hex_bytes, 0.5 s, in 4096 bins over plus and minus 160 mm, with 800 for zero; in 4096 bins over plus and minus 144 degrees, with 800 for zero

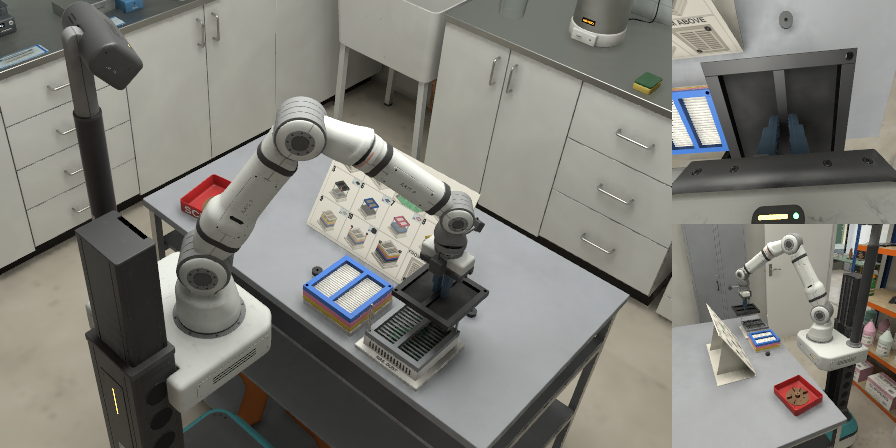R 304 1257 1266, 0 100 0, 74 0 -68, 11. Base. Camera 2283, 4 65 76, 100 -6 0

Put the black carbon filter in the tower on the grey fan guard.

5BA6E584E8017FB800EE9800800800
